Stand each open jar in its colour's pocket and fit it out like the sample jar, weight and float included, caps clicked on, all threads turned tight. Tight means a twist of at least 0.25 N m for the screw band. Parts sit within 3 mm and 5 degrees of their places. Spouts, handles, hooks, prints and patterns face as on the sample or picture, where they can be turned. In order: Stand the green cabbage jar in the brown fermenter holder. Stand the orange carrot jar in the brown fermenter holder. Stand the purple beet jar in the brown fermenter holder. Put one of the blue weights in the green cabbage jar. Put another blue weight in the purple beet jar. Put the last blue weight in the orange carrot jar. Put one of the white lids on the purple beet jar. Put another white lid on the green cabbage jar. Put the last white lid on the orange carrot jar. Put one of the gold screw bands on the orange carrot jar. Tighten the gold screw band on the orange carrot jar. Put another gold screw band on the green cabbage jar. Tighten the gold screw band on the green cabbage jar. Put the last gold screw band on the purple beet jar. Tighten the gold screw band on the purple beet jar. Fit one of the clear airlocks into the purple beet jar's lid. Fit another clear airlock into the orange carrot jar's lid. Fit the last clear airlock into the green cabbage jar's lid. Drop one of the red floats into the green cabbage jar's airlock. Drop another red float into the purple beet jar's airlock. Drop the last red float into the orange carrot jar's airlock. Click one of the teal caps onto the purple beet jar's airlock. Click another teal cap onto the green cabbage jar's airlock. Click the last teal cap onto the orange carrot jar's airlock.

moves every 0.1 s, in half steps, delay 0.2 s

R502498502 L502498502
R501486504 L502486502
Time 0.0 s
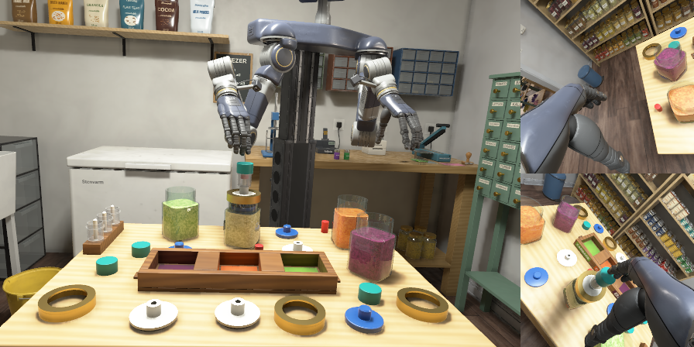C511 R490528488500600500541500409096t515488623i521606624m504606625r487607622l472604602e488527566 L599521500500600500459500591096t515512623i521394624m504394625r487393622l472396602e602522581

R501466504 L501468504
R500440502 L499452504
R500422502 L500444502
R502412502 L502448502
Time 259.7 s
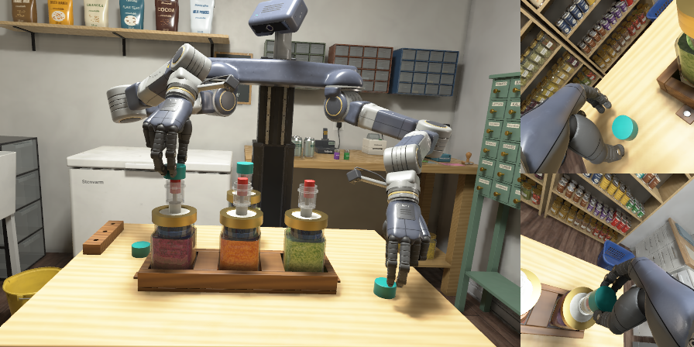C511 R463533421500600500479500402033t515521624i523570625m502568625r490543556l478541551e412504498 L574577413500600500520500598062t515492625i524414626m507415626r490460566l478461560e626517502

R500530500
R500528502
R500530502
R498530502
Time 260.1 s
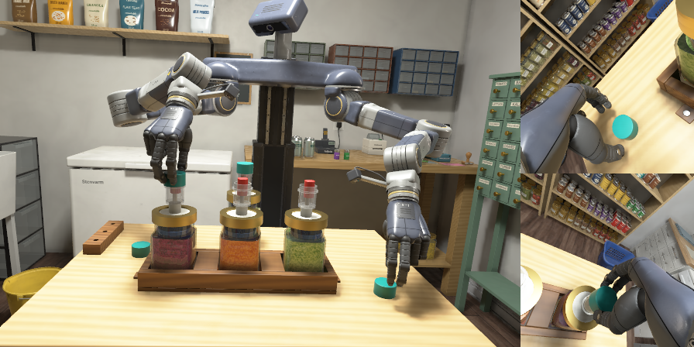C511 R463536421500600499479499402032t515521624i523569625m501568625r490543556l478541551e412507498 L574576414500600500520500598062t515492625i524414626m507415626r490460566l478461560e626517502

hold
hold
R498516502t502527493i499487497m503488496e500498500 L490500500
R498506502t499500500i500499500m500499500e500492498 L484500502500502500500
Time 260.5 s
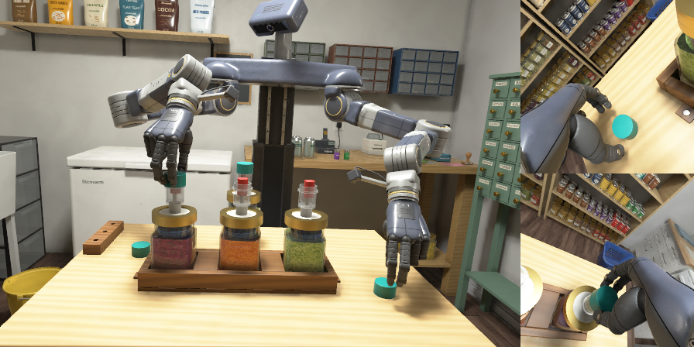C511 R463536421500600499479499402032t515521624i523569625m501567624r490543556l478541551e412507498 L574577413500600500520500598062t515492625i524414626m507415626r490460566l478461560e625517502

R500506502t500499500i500501500m499501500 L488498502
R499504504t500498500i499503500m499503500
R499496504t500498499i499504500m499504500 L499496504
R499488504t500494499i500508500m501508500r500499502l500499502
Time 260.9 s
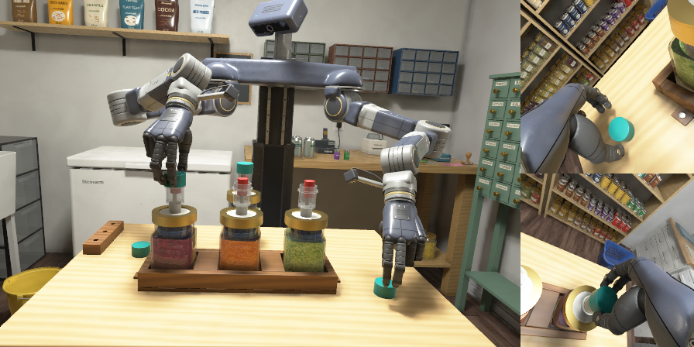C511 R463537420500600500479500402038t515517625i523571625m500569625r490543556l478541551e412506498 L572577413500600500521500598062t515492625i524414626m507415626r490460566l478461560e625517502

R501478504t500489500i500514500m503515501r500496503l500499504
R502472502t500492500i501510500m504512501r500499505l500499503
R500466502t500496500m504507500r500499503l501499505
R495468503r500500502l501499504
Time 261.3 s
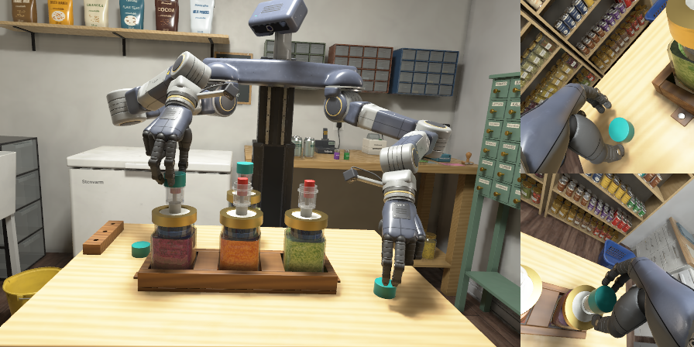C511 R463534421500600500479500402057t515509624i523582626m502581625r490541558l478540554e412504497 L572577414500600500521500598062t515492625i524414626m507415626r490460566l478461560e625517502

R470492510500494500500m502501500r500501504l501499504
R441520517500490500500t500501500r500500504l500500502e464522547
R432548524500490500500r500500502e460536561
R437568529500488500500r500500502e466550566
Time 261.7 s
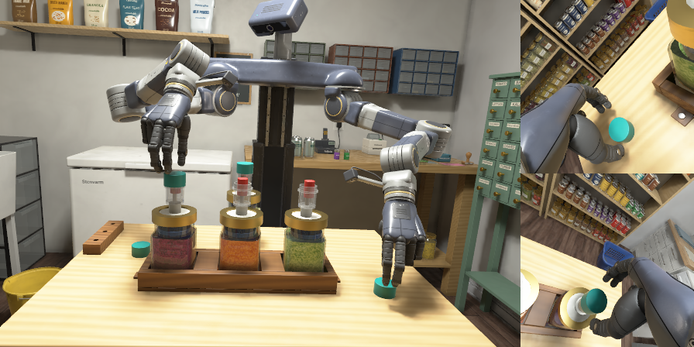C511 R457531422500600500483500401062t515508624i524585625m506585625r490541564l479539559e408505502 L572577413500600500521500598062t515492625i524414626m507415626r490460566l478461560e625517502

R448576533500488500500r500499501e474556565
R456578538500488500500r500499501e480554568
R463578543498488500500e485554573
R470578550498490500500e491554573
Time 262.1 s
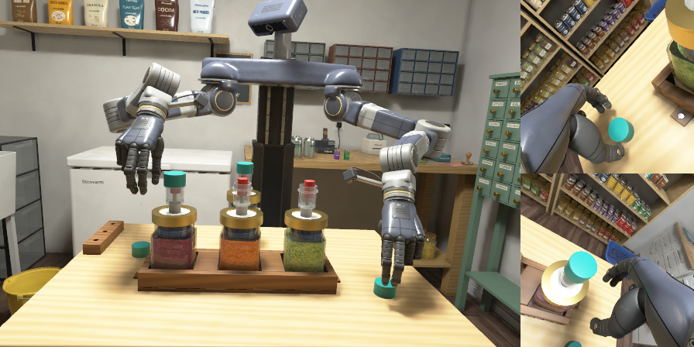C511 R446545428500600500491500400061t515508624i524585625m506585625r490540565l478539559e402516518 L572577414500600500521500598062t515492625i524414626m507415626r490460566l478461560e625517502

R476580553500490500500e495548572
R482578554500488500500 L500498502
R487568549500490500500
R492558541500492500500
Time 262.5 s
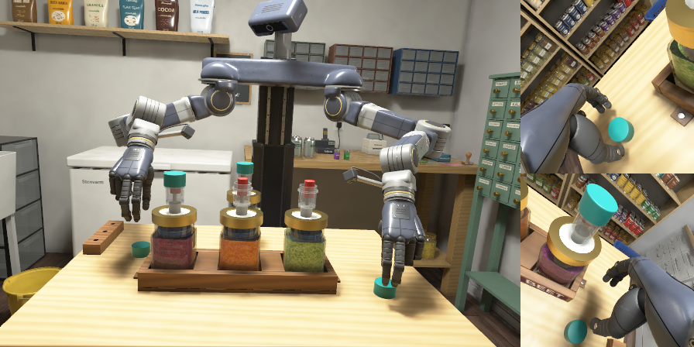C511 R439563439500600500499500400061t515508624i524585625m506585625r490540566l478539559e401527535 L572577414500600500521500598062t515492625i524414626m507415626r490460566l478461560e625517502

R495546530500494502500
R497534520500496500500
R498516510502498500500
hold
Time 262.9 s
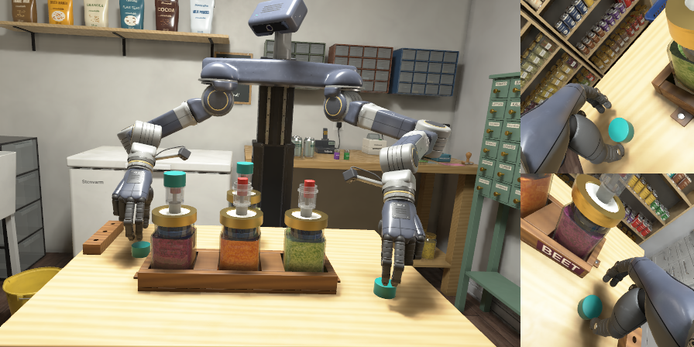C511 R437575446500600499505499400061t515508624i524585625m506585625r490540566l478539559e403534544 L572577414500600500521500598062t515492625i524414626m507415626r490460566l478461560e625517502

hold
hold
hold
R502500502
